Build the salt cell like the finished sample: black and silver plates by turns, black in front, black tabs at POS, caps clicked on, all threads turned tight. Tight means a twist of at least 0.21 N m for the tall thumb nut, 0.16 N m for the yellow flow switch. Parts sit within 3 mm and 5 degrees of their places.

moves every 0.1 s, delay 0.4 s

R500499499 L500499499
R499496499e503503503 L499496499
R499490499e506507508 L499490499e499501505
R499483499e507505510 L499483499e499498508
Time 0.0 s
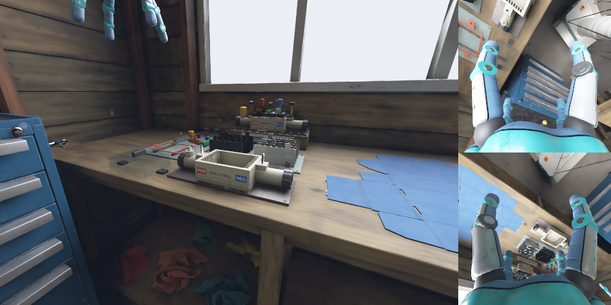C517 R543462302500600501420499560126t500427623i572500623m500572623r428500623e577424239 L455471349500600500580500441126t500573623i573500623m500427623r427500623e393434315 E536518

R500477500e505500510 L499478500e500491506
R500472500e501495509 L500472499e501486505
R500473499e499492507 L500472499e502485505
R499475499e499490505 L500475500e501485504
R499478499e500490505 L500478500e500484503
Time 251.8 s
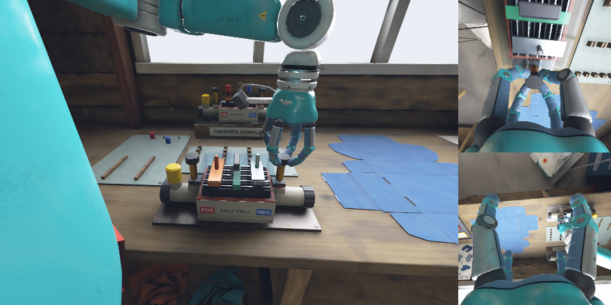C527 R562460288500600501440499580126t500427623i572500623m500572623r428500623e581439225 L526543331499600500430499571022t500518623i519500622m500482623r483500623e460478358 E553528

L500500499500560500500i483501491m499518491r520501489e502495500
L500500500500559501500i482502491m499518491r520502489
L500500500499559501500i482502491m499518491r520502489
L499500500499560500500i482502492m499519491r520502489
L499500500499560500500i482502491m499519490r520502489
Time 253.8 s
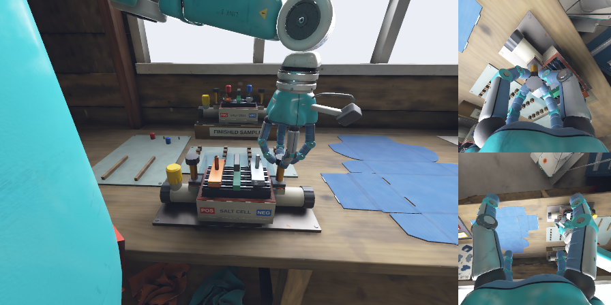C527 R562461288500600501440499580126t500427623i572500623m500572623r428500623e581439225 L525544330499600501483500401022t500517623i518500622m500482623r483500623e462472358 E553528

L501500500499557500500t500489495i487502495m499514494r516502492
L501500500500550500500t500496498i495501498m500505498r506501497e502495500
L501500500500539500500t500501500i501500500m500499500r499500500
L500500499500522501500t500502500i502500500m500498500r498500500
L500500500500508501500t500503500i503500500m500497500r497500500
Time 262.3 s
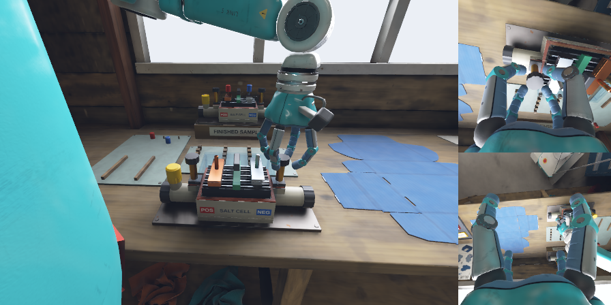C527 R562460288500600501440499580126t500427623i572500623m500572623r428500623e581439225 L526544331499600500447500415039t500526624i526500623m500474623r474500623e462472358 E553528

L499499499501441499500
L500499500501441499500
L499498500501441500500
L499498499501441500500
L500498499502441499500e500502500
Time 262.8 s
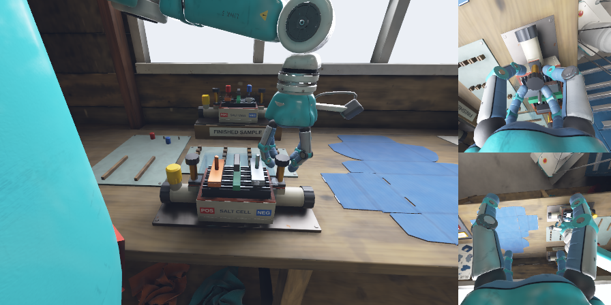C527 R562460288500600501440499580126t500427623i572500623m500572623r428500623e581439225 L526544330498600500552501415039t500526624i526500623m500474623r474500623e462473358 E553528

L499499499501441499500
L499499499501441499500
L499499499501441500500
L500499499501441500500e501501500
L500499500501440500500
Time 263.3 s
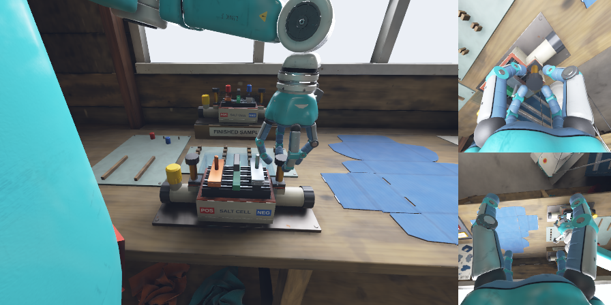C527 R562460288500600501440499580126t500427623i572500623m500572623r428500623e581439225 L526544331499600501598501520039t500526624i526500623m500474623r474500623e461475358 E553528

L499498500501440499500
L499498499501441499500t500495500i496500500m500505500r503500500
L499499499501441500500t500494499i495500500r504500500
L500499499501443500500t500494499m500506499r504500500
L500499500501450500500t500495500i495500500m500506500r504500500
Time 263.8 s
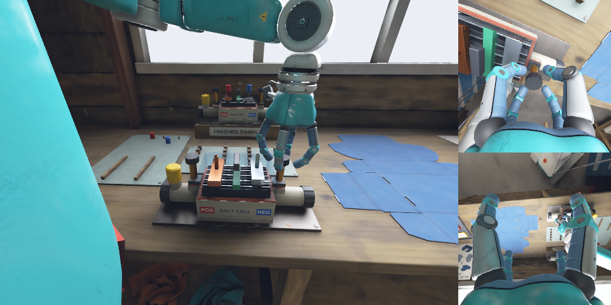C527 R562460288500600501440499580126t500427623i572500623m500572623r428500623e581439225 L526544331499600500536500593039t500526624i526500623m500474623r474500623e461476358 E553528

L499499500501464499500t500496500i495500500m500505500r504500500
L499499499500494500500t500501500i499500500m500505500r504500500e501497500
L500498499500523500500i501500500m500500499r504500501
L500499500499543500500r504500500
L499499500499554500500r505500500
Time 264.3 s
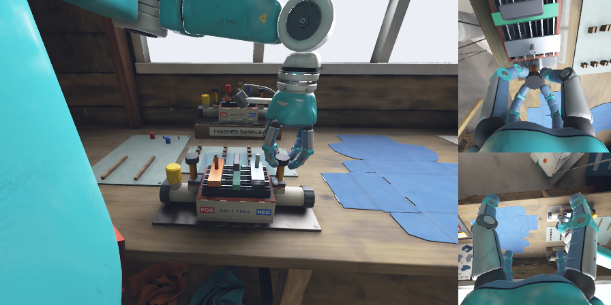C527 R562460288500600501440499580126t500427623i572500623m500572623r428500623e581439225 L526544331499600500437499578026t500520623i522500623m500480623r478500623e460479357 E553528

L499498500499558501500r506500500
L499498499500559501500t500496499i493500497m500507498r507500497
L499499499499559500500t500492496i486500494m500513494r512500493
L498499499499559500500t500489495i482500492m500518492r517500490e501495500
L498499500499559500500m500517492
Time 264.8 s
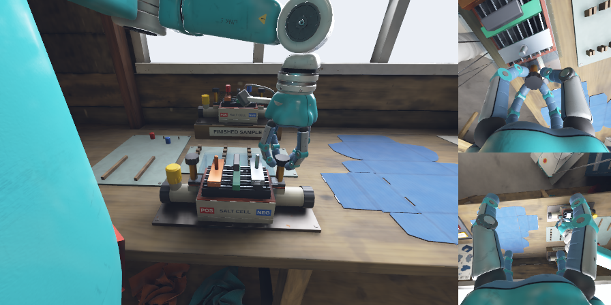C527 R562460288500600501440499580126t500427623i572500623m500572623r428500623e581439225 L526544331499600500487500599028t500521623i522500624m500480623r482500624e461478357 E553528

L499498501499559501500
L499498501499560501500
L499498501499559500500m500517492r517500491
L499498501499559500500e501494500
L500498502500559500500
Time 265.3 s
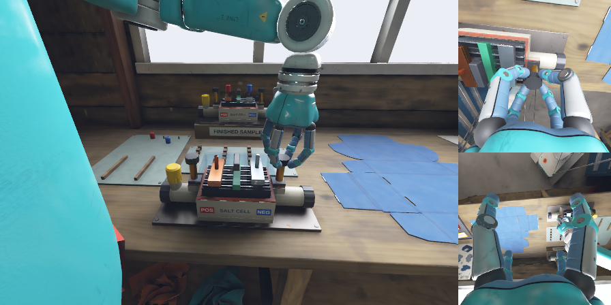C527 R562460288500600501440499580126t500427623i572500623m500572623r428500623e581439225 L526544330499600500576501565023t500517622i520500623m500481623r484500623e461476358 E553528

L500498502499559500500
L500498502499559500500
L501498502499559500500
L501498502499559500500e501495500
L501498501499559500500
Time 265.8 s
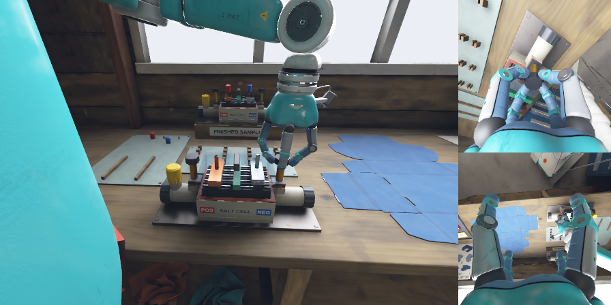C527 R562460288500600501440499580126t500427623i572500623m500572623r428500623e581439225 L525544330498600501587502451023t500517622i519500623m500481623r484500623e462474358 E553528

L502498501499559500500
L502498501499559500500
L502498500499559500500
L502498500499560500500e502494500
L502498500499559500500
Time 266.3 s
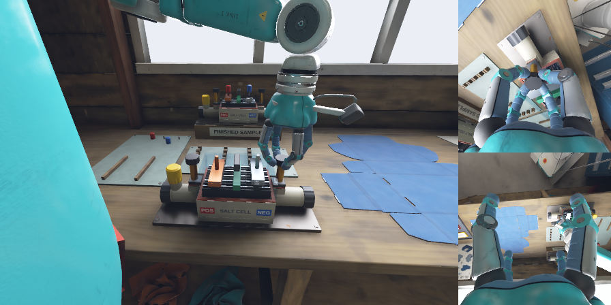C527 R562460288500600501440499580126t500427623i572500623m500572623r428500623e581439225 L525544330498600500495500400023t500518622i519500623m500482623r484500623e462472358 E553528

L502498499499560500500
L501498499499558500500t500494497i488500494m499513494r513500493
L501498499499549500500t500498499i496500498m500504498r505500498
L501498498500538500500t500501500i501500500m500499500r499500500
R499499499 L500498498500522500500t500502500i502500500m500498500r498500500
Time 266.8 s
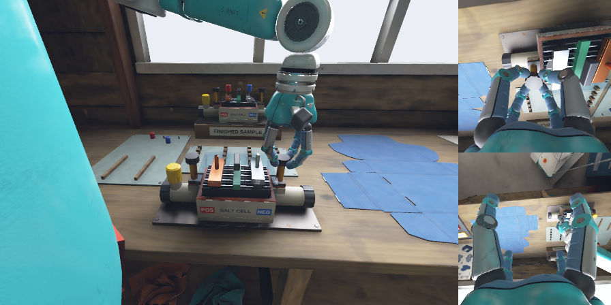C527 R562460288500600501440499580126t500427623i572500623m500572623r428500623e581439225 L525544331499600501408499460023t500518622i519500623m500482623r484500623e462470358 E553528

Lt500503500i503500500m500497500r497500500
L500499499t500504500i504500500m500496500r496500500
Lt500505500m500495500r492500499
Li503500500
L499499500500498500500m500497500r496500499
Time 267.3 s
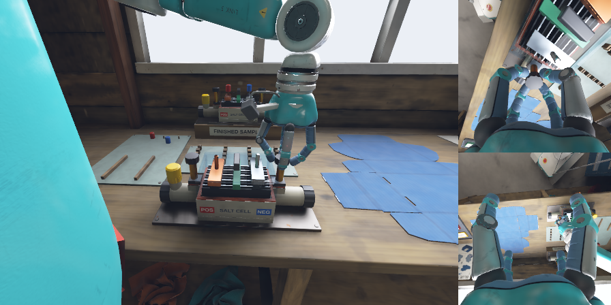C527 R562460288500600501440499580126t500427623i572500623m500572623r428500623e581439225 L526544331499600501404499527026t500520622i521500623m500480623r482500624e462470358 E553528

L499499500500485500500r498500500
L499498500501470500500t500501500
L499498499501456500500t500500501e501498500
L500499499501446499500
L500499500501442499500
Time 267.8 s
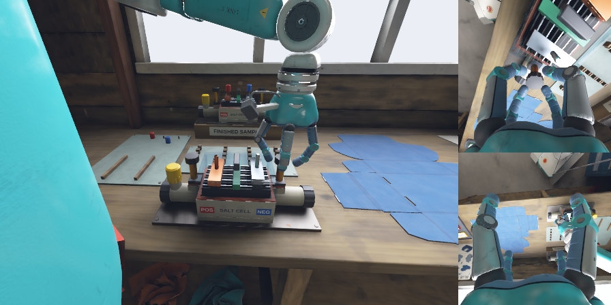C527 R561460288500600501440499580126t500427623i572500623m500572623r428500623e581439225 L526544330499600501404499527037t500526622i526500623m500475623r474500623e462470358 E553528

L499499500501441499500
L499498499501441499500
L499498499501441499500
L499499499501441500500
L499499499501440500500
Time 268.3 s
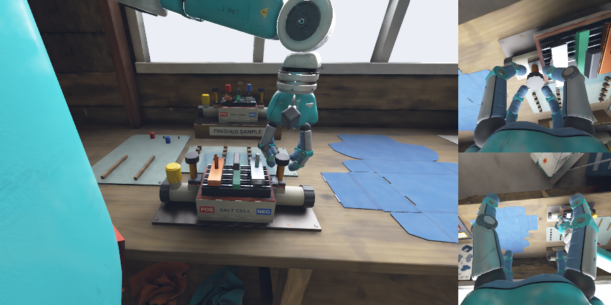C527 R562460288500600501440499580126t500427623i572500623m500572623r428500623e581439225 L526544331499600501416499446038t500526623i526500623m500474623r474500623e462470358 E553528

L499499500501440499500e499501500
L500498500501441499500
L500498500501441499500
L499499499501441499500
L499499499501441499500
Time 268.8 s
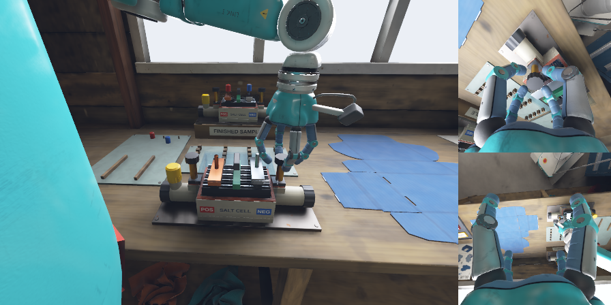C527 R561460288500600501440499580126t500427623i572500623m500572623r428500623e581439225 L526544330498600501511501401038t500526623i526500623m500474623r474500623e462473358 E553528

L499499499501440500500e500502500
L500498499501441500500
L500498500501441500500
L499499500501441499500
L499499499501441499500
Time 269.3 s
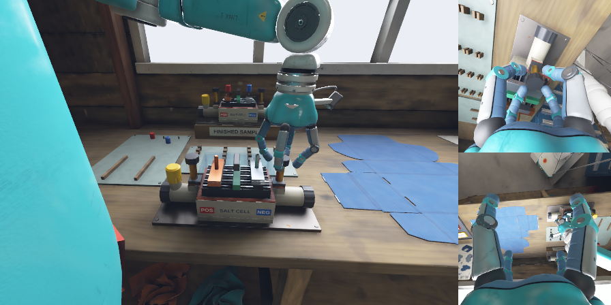C527 R562460288500600501440499580126t500427623i572500623m500572623r428500623e581439225 L526544330499600500597501476038t500526623i526500623m500474623r474500623e461475358 E553528

L499498499501442500500e500501500
L500499499501441500500
L500499500501440500500
L499499500501441500500t500495500i497500500m500503500r503500500
L499499499501441500500i496500500m500504500r504500500
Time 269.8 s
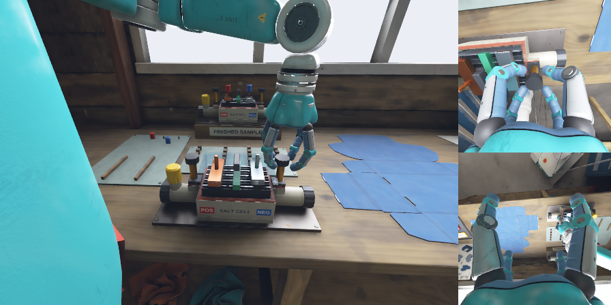C527 R562460288500600501440499580126t500427623i572500623m500572623r428500623e581439225 L526544330499600500565500576038t500526623i526500623m500474623r474500623e461476358 E553528

L499499499501443499500t500494499r504500500
L500498500501451499500t500495500i496500500m500504500r504500500
L499498500501464500500t500495500i496500500m500504500r504500500e501499500
L499499499500493500500t500501500i496500500m500504500r504500500
L500499498500522500500i501500500m500504500r504500500
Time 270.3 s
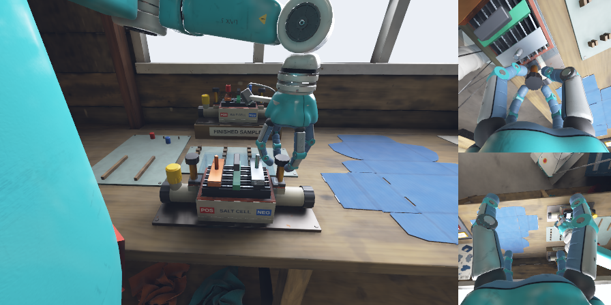C527 R562460288500600501440499580126t500427623i572500623m500572623r428500623e581439225 L526544330499600500461499592031t500521623i523500623m500477623r476500623e460479357 E553528

L500499499500543501500i501500500m500499500r505500500
L500498500499555501500r505500500
L499498500499559501500t500496499i494500498m500505498r504500498
L498499499499559500500t500492497i488500495m500512495r509500495
L498499499499559500500t500488495i482500492m500518492r515500491e501494500
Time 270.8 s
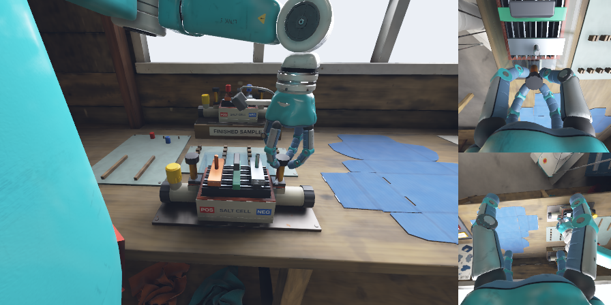C527 R562460288500600501440499580126t500427623i572500623m500572623r428500623e581439225 L526544330499600501439499579026t500520623i521500623m500481623r481500623e460478358 E553528

L499499500499559500500t500491496i485500494m500516493r514500493
L499498500499559501500t500490495i484500493m500517492r515500492
L499498500499559501500
L499499501499559500500
L499498501499559500500
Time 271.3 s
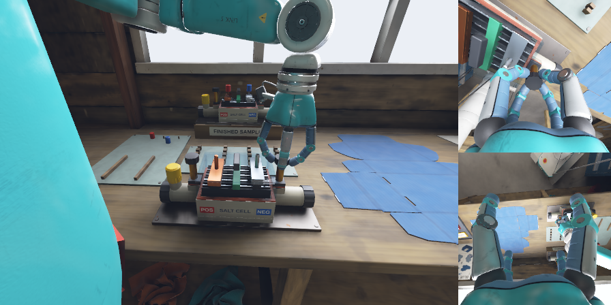C527 R561460288500600501440499580126t500427623i572500623m500572623r428500623e581439225 L526544330499600501551500586023t500518622i519500622m500481623r483500622e461476358 E553528

L499498501499559500500e501494500
L500498501499559500500
L500498501499559500500
L500498501499559500500
L500498501499559500500
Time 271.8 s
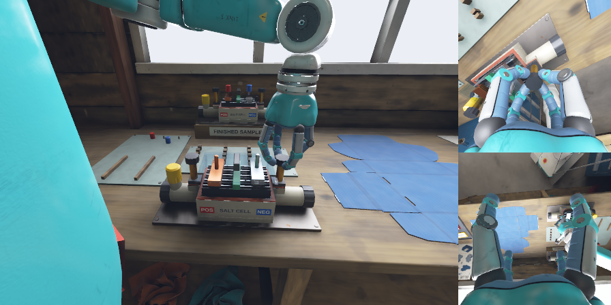C527 R561460288500600501440499580126t500427623i572500623m500572623r428500623e581439225 L526544330499600500600501504023t500517622i519500622m500481623r483500623e461475358 E553528

L501498501499559500500e501495500
L501498501499560500500
L501498501499559500500
L501498501500559500500
L501498500500559500500
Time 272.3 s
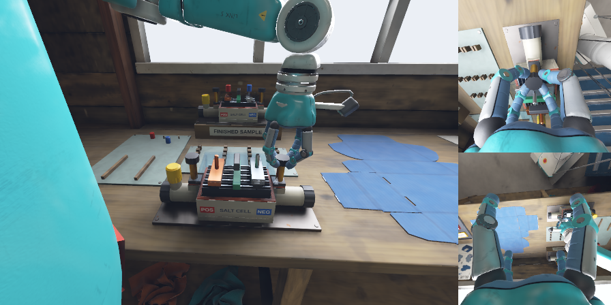C527 R561460288500600501440499580126t500427623i572500623m500572623r428500623e581439225 L525544330499600500538501408023t500517622i519500622m500482623r483500623e461473358 E553528

L501498500499559501500i485500493m499516492e502496500
L501498500499559501500m499516492
L501498500499559500500m498516492
L501498499499558500500t500493496i489500495m499513494r511500494
L501498499499550500500t500498499i496500499m500504499r504500499e504496499
